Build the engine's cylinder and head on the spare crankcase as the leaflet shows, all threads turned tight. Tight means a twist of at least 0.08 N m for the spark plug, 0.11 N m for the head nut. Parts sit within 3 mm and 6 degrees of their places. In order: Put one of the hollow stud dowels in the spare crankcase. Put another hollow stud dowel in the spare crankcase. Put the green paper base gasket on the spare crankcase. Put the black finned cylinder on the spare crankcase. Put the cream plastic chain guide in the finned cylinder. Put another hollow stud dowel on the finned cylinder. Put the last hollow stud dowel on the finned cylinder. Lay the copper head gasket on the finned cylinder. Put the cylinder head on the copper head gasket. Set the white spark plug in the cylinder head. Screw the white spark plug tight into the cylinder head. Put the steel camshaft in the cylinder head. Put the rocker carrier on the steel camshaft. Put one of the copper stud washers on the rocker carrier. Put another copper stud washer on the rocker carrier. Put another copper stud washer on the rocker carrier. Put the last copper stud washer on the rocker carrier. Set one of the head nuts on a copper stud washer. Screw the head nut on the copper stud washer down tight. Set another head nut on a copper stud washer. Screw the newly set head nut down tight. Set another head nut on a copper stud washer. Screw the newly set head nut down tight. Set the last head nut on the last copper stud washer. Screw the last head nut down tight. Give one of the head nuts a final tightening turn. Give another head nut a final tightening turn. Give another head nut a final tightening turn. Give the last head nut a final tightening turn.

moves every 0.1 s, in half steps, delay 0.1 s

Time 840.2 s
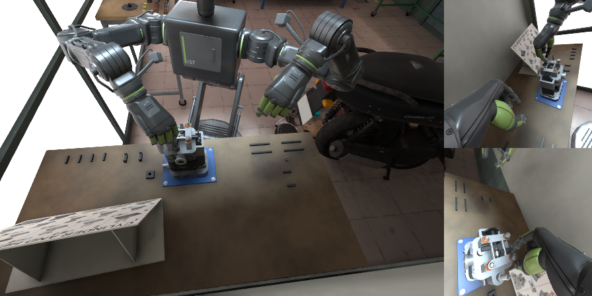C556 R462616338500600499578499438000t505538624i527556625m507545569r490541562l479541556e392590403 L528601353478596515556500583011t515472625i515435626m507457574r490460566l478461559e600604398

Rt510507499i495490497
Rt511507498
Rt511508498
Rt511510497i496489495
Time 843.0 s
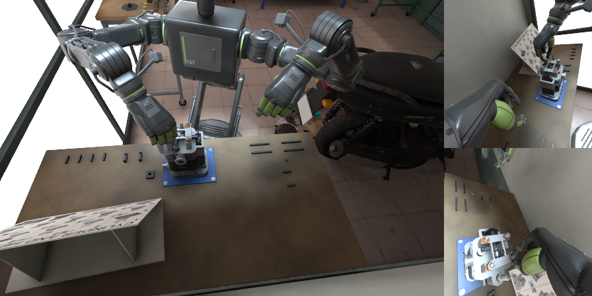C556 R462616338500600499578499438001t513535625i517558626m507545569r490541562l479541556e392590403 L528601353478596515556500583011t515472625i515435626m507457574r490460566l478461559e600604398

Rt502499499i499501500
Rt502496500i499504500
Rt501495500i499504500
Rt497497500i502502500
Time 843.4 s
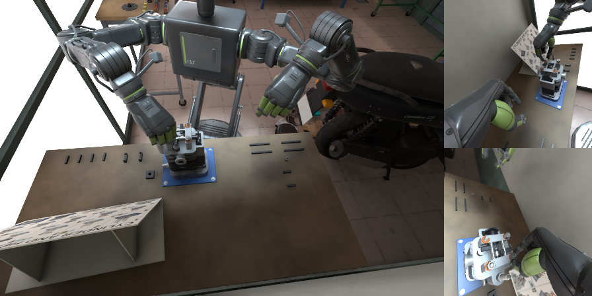C556 R462616338500600499578499438005t516533624i516561626m507545569r490541562l479541556e392590403 L528601353478596515556500583011t515472625i515435626m507457574r490460566l478461559e600604398

Rt491500500i507500500
Rt488504500i511496500
Rt490506500i510495500
Rt497508499i504493499
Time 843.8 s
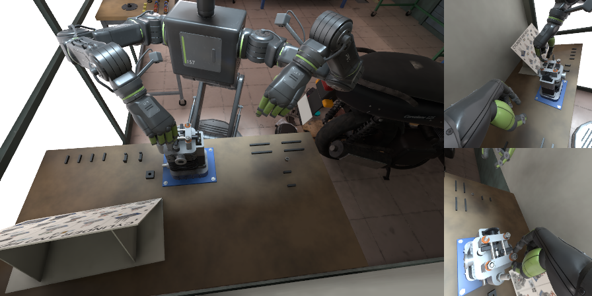C556 R462616338500600499578499438007t508531625i522562626m507545569r490541562l479541556e392590403 L528601353478596515556500583011t515472625i515435626m507457574r490460566l478461559e600604398

Rt505510499i497490498
Rt510513498i494486496
Rt512508499i495489497
hold
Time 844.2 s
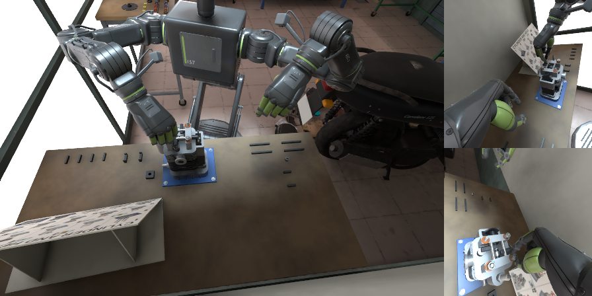C556 R462616338500600499578499438000t506540624i525555626m507545569r490541562l479541556e392590403 L528601353478596515556500583011t515472625i515435626m507457574r490460566l478461559e600604398

Rt511507498i496490496
Rt510509497i496489495
Rt510510496i496488494
Ri496487495
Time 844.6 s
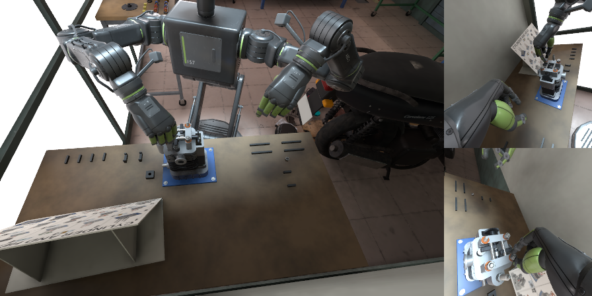C556 R462615338500600499578499438000t509537625i523557627m507545569r490541562l479541556e392590403 L528601353478596515556500583011t515472625i515435626m507457574r490460566l478461559e600604398

Rt509512495
Rt509513495i497486495
hold
Rt503499500i498500499
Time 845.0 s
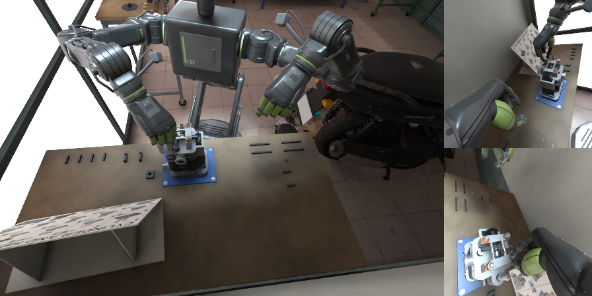C556 R462616338500600499578499438001t512536624i519559627m507545569r490541562l479541556e392590403 L528601353478596515556500583011t515472625i515435626m507457574r490460566l478461559e600604398

Rt502497500i499503500
Rt501496500i499504500
Rt499497500i501503500
Rt494499500i506501500
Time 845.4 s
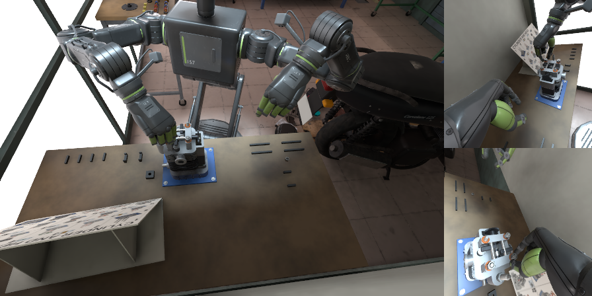C556 R462616338500600499578499438006t516532625i515561626m507545569r490541562l479541556e392590403 L528601353478596515556500583011t515472625i515435626m507457574r490460566l478461559e600604398

Rt489502500i510498500
Rt488505500i510495500
Rt493507499i506494499
Rt502509499i500491498
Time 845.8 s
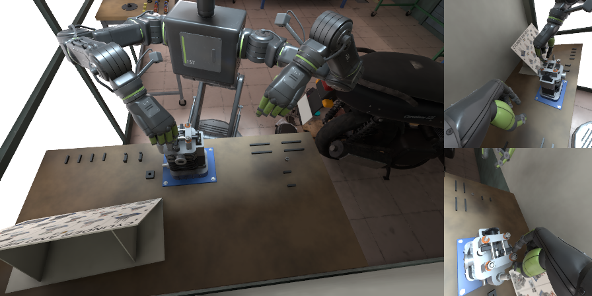C556 R462616338500600499578499438005t506532625i525561626m507545569r490541562l479541556e392590403 L528601353478596515556500583011t515472625i515435626m507457574r490460566l478461559e600604398

Rt509512498i495487496
Rt511513498i494486496
Rt510507499i495490497
Rt511507498
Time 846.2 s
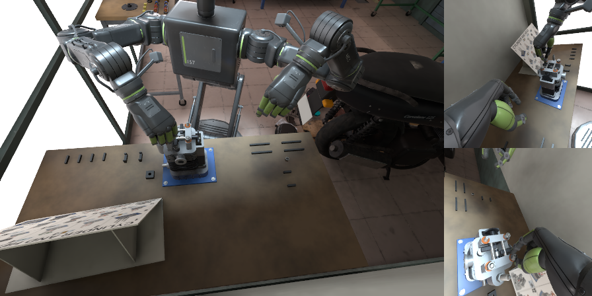C556 R462616338500600499578499438000t506540624i525555626m507545569r490541562l479541556e392590403 L528601353478596515556500583011t515472625i515435626m507457574r490460566l478461559e600604398

Rt511508498
Rt510509497i496489495
Rt510511496i496488494
hold
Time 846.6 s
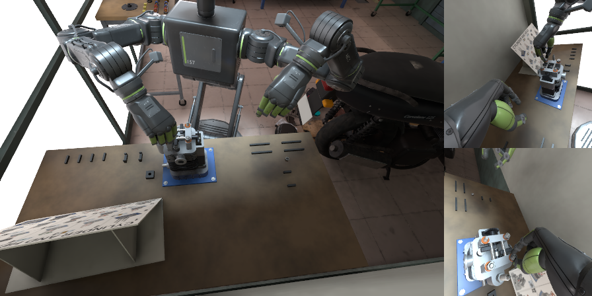C556 R462615338500600499578499438000t509537625i522557627m507545569r490541562l479541556e392590403 L528601353478596515556500583011t515472625i515435626m507457574r490460566l478461559e600604398

Rt509513495i498486495
Rt508514495
hold
Rt502498500i499501500
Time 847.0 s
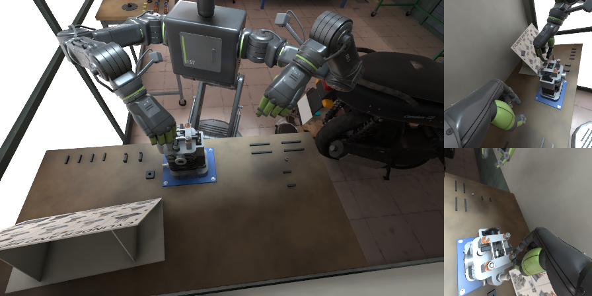C556 R462616338500600499578499438002t514535625i517559626m507545569r490541562l479541556e392590403 L528601353478596515556500583011t515472625i515435626m507457574r490460566l478461559e600604398

Rt502495500i499504500
R500500503t500495499i499504499
Rt496497499i503502499
Rt490501500i508499500
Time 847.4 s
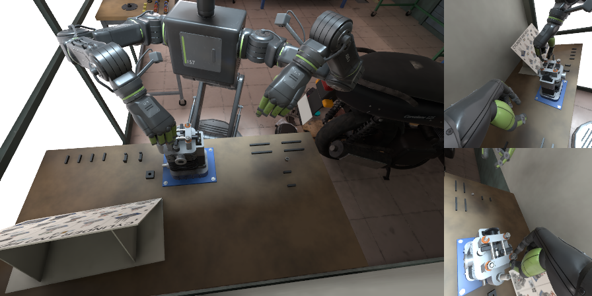C556 R462616338500600499578499438007t516531624i515562626m507545569r490541562l479541556e392590403 L528601353478596515556500583011t515472625i515435626m507457574r490460566l478461559e600604398

Rt488505500i511496500
Rt491507500i509494500
Rt499508500i503492499
Rt506511499i496489498
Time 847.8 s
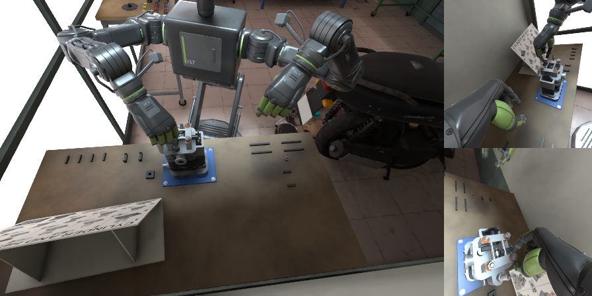C556 R462616338500600499578499438003t504534624i526559626m507545569r490541562l479541556e392590403 L528601353478596515556500583011t515472625i515435626m507457574r490460566l478461559e600604398

Rt511513498i494486496
Rt511507499i495490497
hold
Rt511508498i496490496
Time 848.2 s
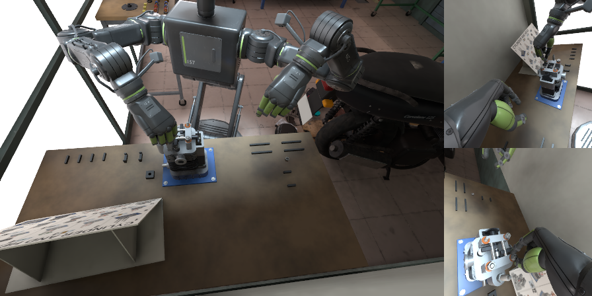C556 R462616338500600499578499438000t506539624i525555626m507545569r490541562l479541556e392590403 L528601353478596515556500583011t515472625i515435626m507457574r490460566l478461559e600604398

Rt511509497i496489495
Rt511510496i496489495
Rt510512495i496488494
hold
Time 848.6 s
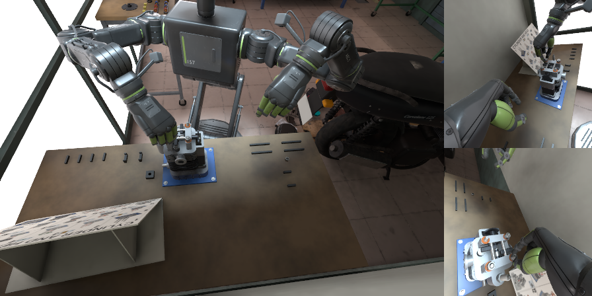C556 R462616338500600499578499438000t510536625i521557626m507545569r490541562l479541556e392590403 L528601353478596515556500583011t515472625i515435626m507457574r490460566l478461559e600604398

Rt508514495i498486495
hold
Rt503499500i499500500
Rt502496500i500503500
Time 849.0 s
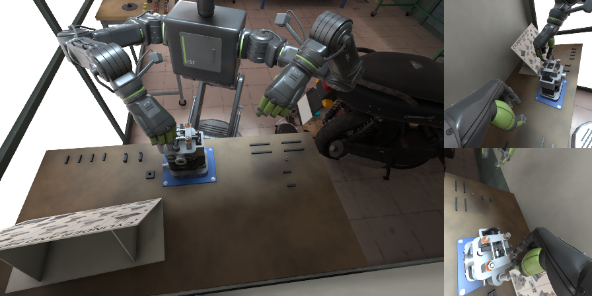C556 R462616338500600499578499438002t514535625i516559626m507545569r490541562l479541556e392590403 L528601353478596515556500583011t515472625i515435626m507457574r490460566l478461559e600604398

Rt501495500i499504500
Rt498497499i502503499
Rt492500500i506501500
Rt488504500i510497500
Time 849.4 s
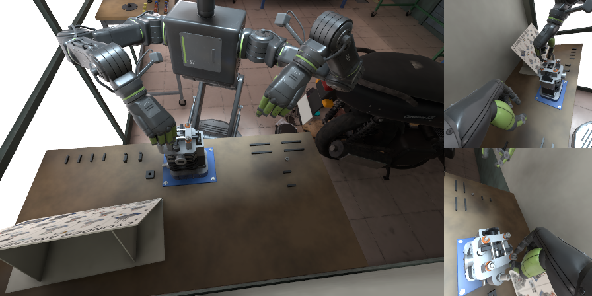C556 R462616338500600499578499438008t516530624i516562626m507545569r490541562l479541556e392590403 L528601353478596515556500583011t515472625i515435626m507457574r490460566l478461559e600604398

Rt489506500i510495500
Rt495507499i505493499
Rt504510499i499490498
Rt510512498i495487496
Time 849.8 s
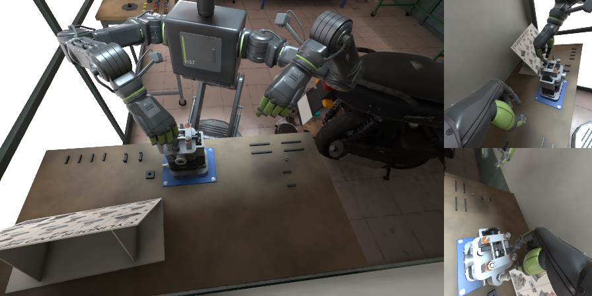C556 R462616338500600499578499438001t503535624i527558626m507545569r490541562l479541556e392590403 L528601353478596515556500583011t515472625i515435626m507457574r490460566l478461559e600604398

Rt510512498i494487496
Rt511507499i495490497
hold
Rt511508498i496490496
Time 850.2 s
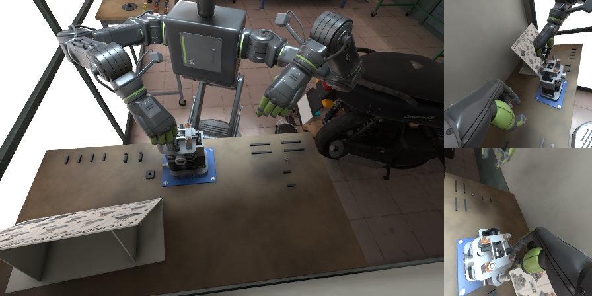C556 R462616338500600499578499438000t506539624i524555626m507545569r490541562l479541556e392590403 L528601353478596515556500583011t515472625i515435626m507457574r490460566l478461559e600604398

Rt511510497i496489495
Rt510511496
Rt510513495i497487494
hold
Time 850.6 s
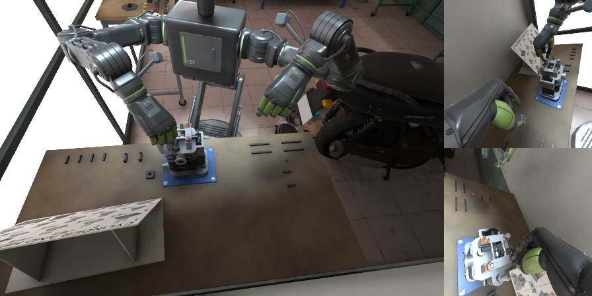C556 R462616338500600499578499438000t510536625i520558626m507545569r490541562l479541556e392590403 L528601353478596515556500583011t515472625i515435626m507457574r490460566l478461559e600604398

Ri499486495
hold
Rt502498499i499502500
Rt502495500i500504500
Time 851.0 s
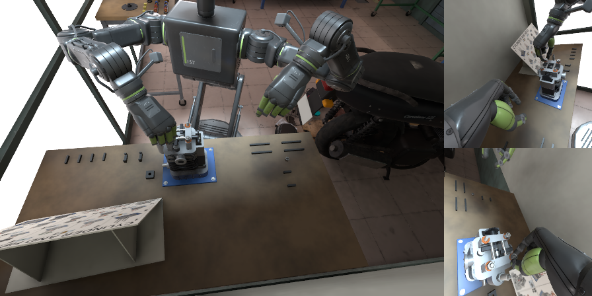C556 R462616338500600499578499438002t515535625i516559626m507545569r490541562l479541556e392590403 L528601353478596515556500583011t515472625i515435626m507457574r490460566l478461559e600604398

Rt500495500
Rt495498500i505502500
Rt490502500i509499500
Rt488505500i511496500
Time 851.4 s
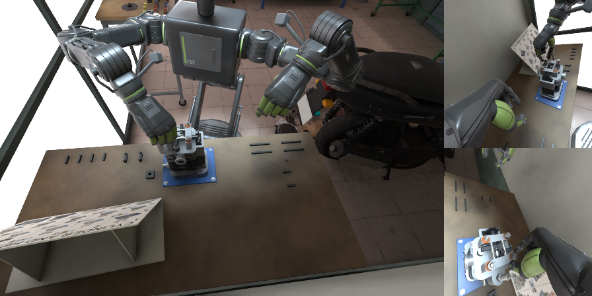C556 R462616338500600499578499438008t515530625i517562626m507545569r490541562l479541556e392590403 L528601353478596515556500583011t515472625i515435626m507457574r490460566l478461559e600604398

Rt492507500i507494500
Rt500509499i501492499
Rt507512498i495488497
Rt511513497i494486495
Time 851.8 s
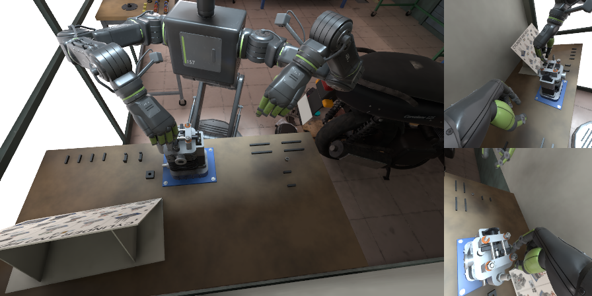C556 R462616338500600499578499438000t504537625i527557626m507545569r490541562l479541556e392590403 L528601353478596515556500583011t515472625i515435626m507457574r490460566l478461559e600604398

Rt511507499i495490497
hold
Rt511508498i496490496
Rt511509497
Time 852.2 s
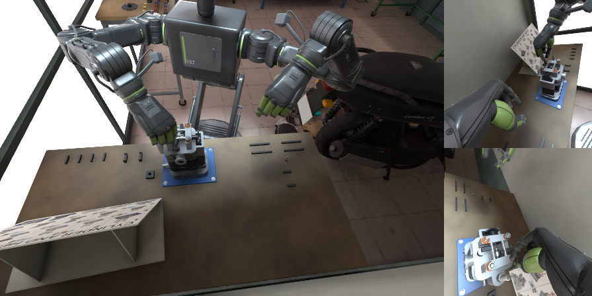C556 R462616338500600499578499438000t508538625i523556627m507545569r490541562l479541556e392590403 L528601353478596515556500583011t515472625i515435626m507457574r490460566l478461559e600604398

Rt510511496i496488495
Rt510512495i497487494
Rt509513495
Rt508514495
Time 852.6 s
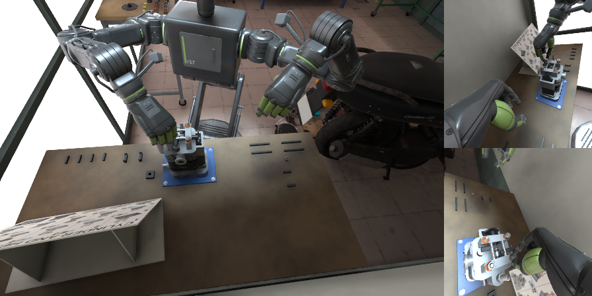C556 R462616338500600499578499438001t512535625i519558626m507545569r490541562l479541556e392590403 L528601353478596515556500583011t515472625i515435626m507457574r490460566l478461559e600604398

Rt507515495
Rt502499500i498501500
Rt502496500i498504500
Rt502495500i498504500
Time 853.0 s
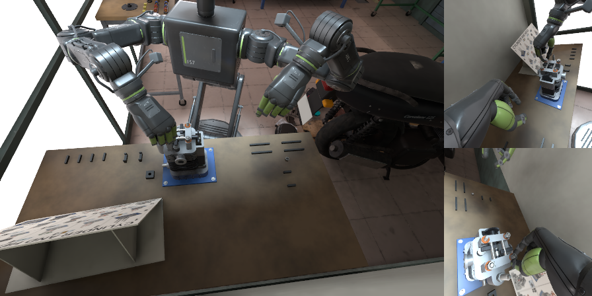C556 R462616338500600499578499438002t514535625i517559626m507545569r490541562l479541556e392590403 L528601353478596515556500583011t515472625i515435626m507457574r490460566l478461559e600604398

Rt498497500i502502500
Rt492500500i507500500
Rt488504500i511496500
Rt489506500i510495500
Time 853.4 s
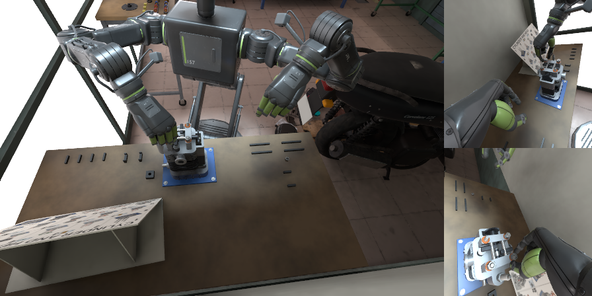C556 R462616338500600499578499438008t513530625i518562626m507545569r490541562l479541556e392590403 L528601353478596515556500583011t515472625i515435626m507457574r490460566l478461559e600604398

Rt496508499i504493499
Rt505511498i497490497
Rt511513498i494486496
Rt512508499i495489497
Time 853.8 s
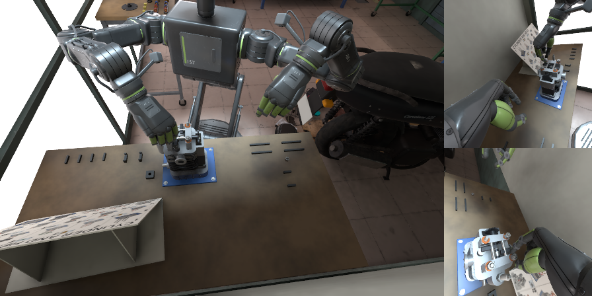C556 R462616338500600499578499438000t505539624i526556626m507545569r490541562l479541556e392590403 L528601353478596515556500583011t515472625i515435626m507457574r490460566l478461559e600604398

Ri496490497
Rt511507498i496490496
Rt511509497i496489495
Ri496488494
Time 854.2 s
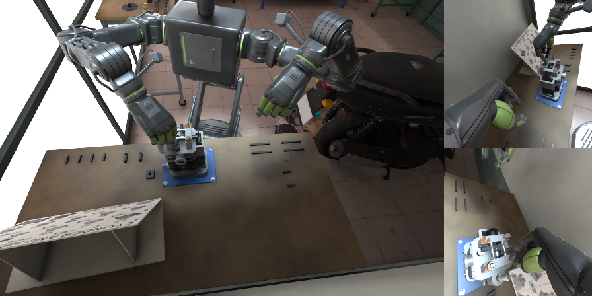C556 R462616338500600498578499438000t508538625i524556627m507545569r490541562l479541556e392590403 L528601353478596515556500583011t515472625i515435626m507457574r490460566l478461559e600604398

Rt510511496i496488495
Rt510512495i496487495
Rt509513495
Rt508514495
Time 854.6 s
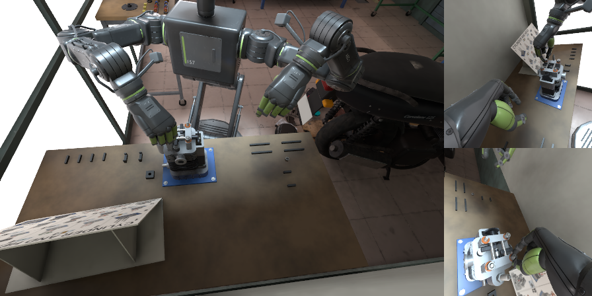C556 R462616338500600499578499438001t512536625i519558626m507545569r490541562l479541556e392590403 L528601353478596515556500583011t515472625i515435626m507457574r490460566l478461559e600604398

Rt503500500i499500500
Rt502497500i499503500
Rt502495500i499504500
Rt499497499i501503499
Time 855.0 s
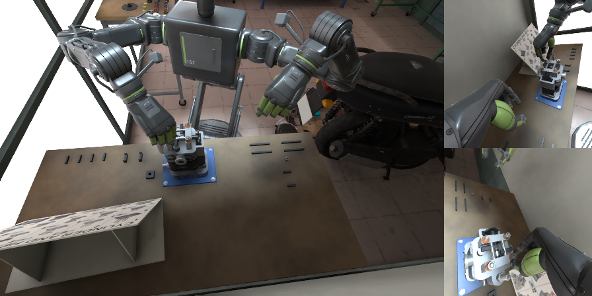C556 R462616338500600499578499438004t515533625i516560627m507545569r490541562l479541556e392590403 L528601353478596515556500583011t515472625i515435626m507457574r490460566l478461559e600604398

Rt494499499i506501499
Rt489503500i510498500
Rt488505500i510495500
Rt493507500i506494500
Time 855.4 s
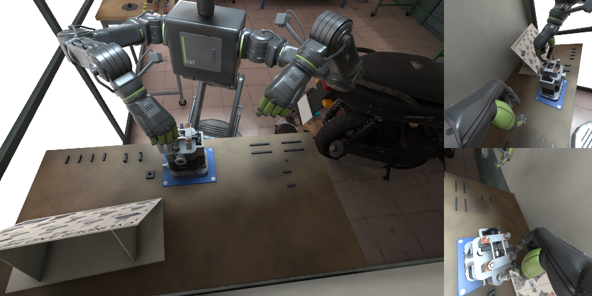C556 R462616338500600499578499438007t510531624i521562626m507545569r490541562l479541556e392590403 L528601353478596515556500583011t515472625i515435626m507457574r490460566l478461559e600604398

Rt501509499i499491498
Rt509512499i495488497
Rt511512498i494486496
Rt511507499i496490497
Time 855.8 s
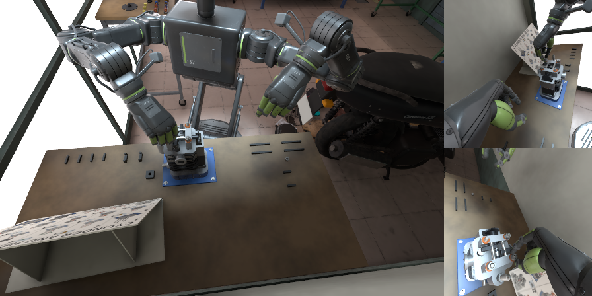C556 R462616338500600499578499438000t506540624i525555626m507545569r490541562l479541556e392590403 L528601353478596515556500583011t515472625i515435626m507457574r490460566l478461559e600604398

hold
Rt511508498i496490496
R497500502t511509497i496489495
Rt511510496i496488495
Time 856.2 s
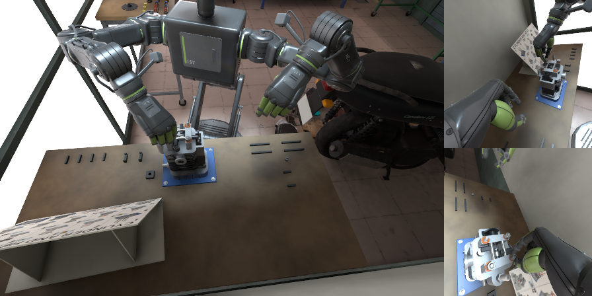C556 R462616338500600499578499438000t508538625i524556627m507545569r490541562l479541556e392590403 L528601353478596515556500583011t515472625i515435626m507457574r490460566l478461559e600604398

Rt510512495i496487494
hold
Rt509514495
Ri501486495
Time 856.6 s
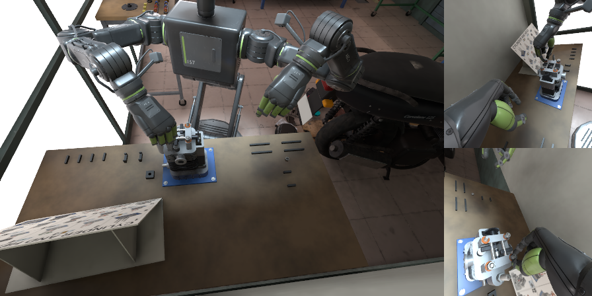C556 R462616338500600499578499438002t513535625i517558626m507545569r490541562l479541556e392590403 L528601353478596515556500583011t515472625i515435626m507457574r490460566l478461559e600604398

Rt502498500i500501500
Rt501495500i500504500
Rt500495500i500504500
Rt495497500i503502500
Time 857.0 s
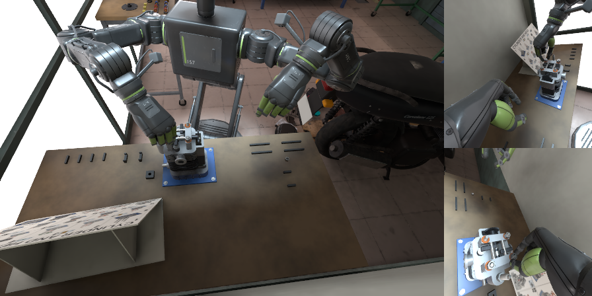C556 R462616338500600499578499438005t516533625i516561626m507545569r490541562l479541556e392590403 L528601353478596515556500583011t515472625i515435626m507457574r490460566l478461559e600604398

Rt490501500i508499500
Rt488505500i511496500
Rt491507499i508494499
Rt498508499i502492499
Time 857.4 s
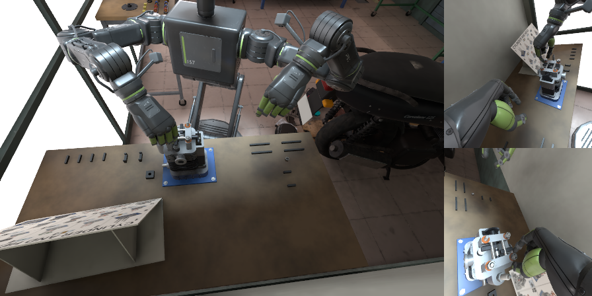C556 R462616338500600499578499438006t507532625i523561626m507545569r490541562l479541556e392590403 L528601353478596515556500583011t515472625i515435626m507457574r490460566l478461559e600604398

Rt506511498i497489497
Rt510513498i494486496
Rt511507499i495490497
hold
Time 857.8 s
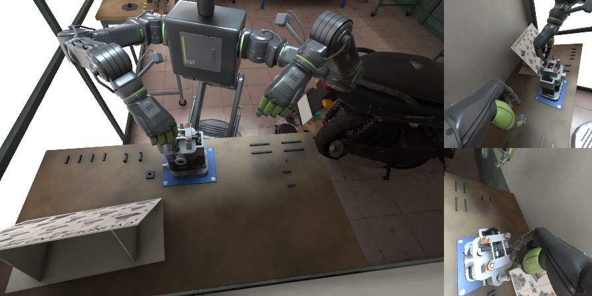C556 R462616338500600499578499438000t506540624i525555626m507545569r490541562l479541556e392590403 L528601353478596515556500583011t515472625i515435626m507457574r490460566l478461559e600604398

Rt511508498i496490496
Ri496489495
Rt510510497
Rt510511496i497487495
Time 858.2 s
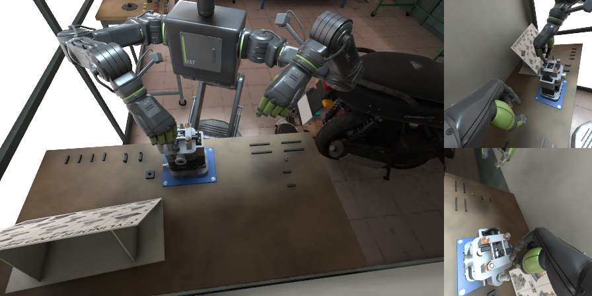C556 R462616338500600499578499438000t509537625i522557627m507545569r490541562l479541556e392590403 L528601353478596515556500583011t515472625i515435626m507457574r490460566l478461559e600604398

Rt510512495
Rt509513495i498486495
Rt508514495
Rt503499500i498500500
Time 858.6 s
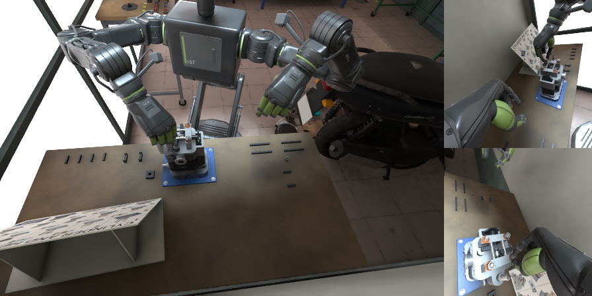C556 R462616338500600499578499438001t513535624i518559626m507545569r490541562l479541556e392590403 L528601353478596515556500583011t515472625i515435626m507457574r490460566l478461559e600604398

Rt502496500i499503500
Rt502495499i499504499
Rt498497499i501503499
Rt493499500i506501500
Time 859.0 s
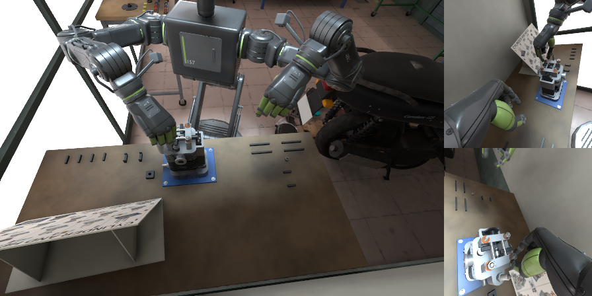C556 R462616338500600499578499438006t516532624i516561626m507545569r490541562l479541556e392590403 L528601353478596515556500583011t515472625i515435626m507457574r490460566l478461559e600604398

R500498503t488503500i510497500
Rt489506500i511494500
Rt495507500i506493499
Rt503510499i498491498
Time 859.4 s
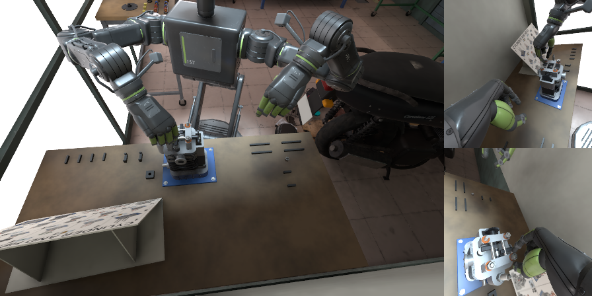C556 R462616338500600499578499438004t505533624i525560626m507545569r490541562l479541556e392590403 L528601353478596515556500583011t515472625i515435626m507457574r490460566l478461559e600604398

Rt509513498i494487496
Rt510512498i494487496
Rt511507499i496491497
hold
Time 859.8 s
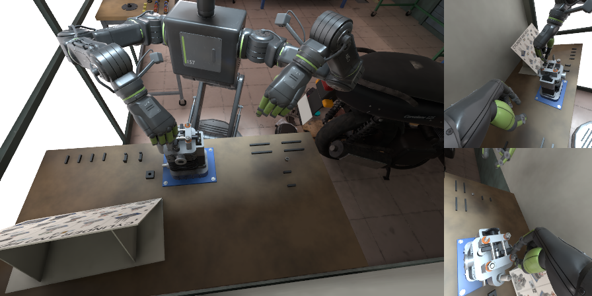C556 R462616338500600499578499438000t506540624i525555626m507545569r490541562l479541556e392590403 L528601353478596515556500583011t515472625i515435626m507457574r490460566l478461559e600604398

Rt511508498i496490496
Rt511510496i496489495
Ri496488495
Rt510512495
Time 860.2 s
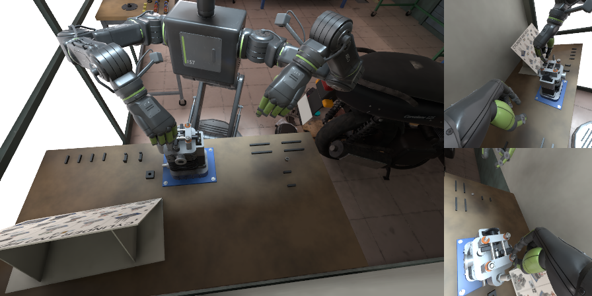C556 R462616338500600499578499438000t509537625i522557626m507545569r490541562l479541556e392590403 L528601353478596515556500583011t515472625i515435626m507457574r490460566l478461559e600604398

Rt509513495i497486495
Ri499486495
Rt507515495
Rt502498500i500502500
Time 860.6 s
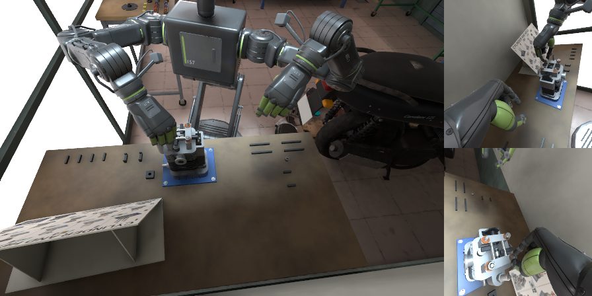C556 R462616338500600499578499438002t514535624i516558626m507545569r490541562l479541556e392590403 L528601353478596515556500583011t515472625i515435626m507457574r490460566l478461559e600604398

Rt501495500i499505500
Rt500496500i500504500
Rt495498500i504502500
Rt490502500i509498500
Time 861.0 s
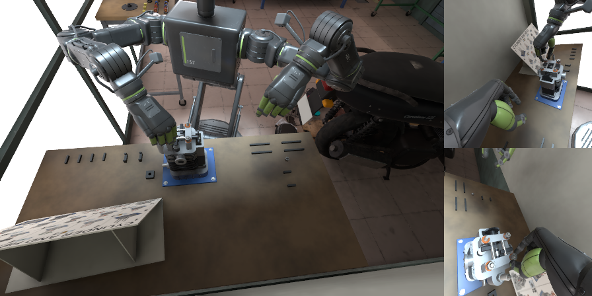C556 R462616338500600499578499438008t516531624i516562626m507545569r490541562l479541556e392590403 L528601353478596515556500583011t515472625i515435626m507457574r490460566l478461559e600604398

Rt488505500i511495500
Rt492507499i508494499
Rt500509499i501492498
Rt507512499i495489497
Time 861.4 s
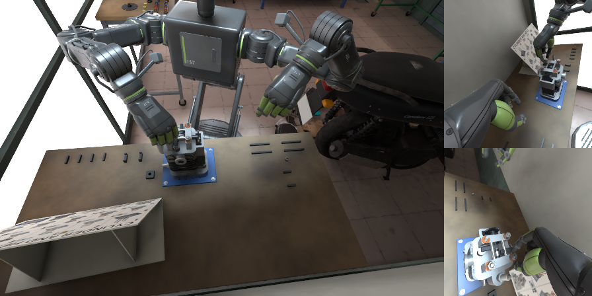C556 R462616338500600499578499438002t504534624i527558626m507545569r490541562l479541556e392590403 L528601353478596515556500583011t515472625i515435626m507457574r490460566l478461559e600604398

Rt511513498i494486496
Rt511507499i495490497
hold
Rt511507498
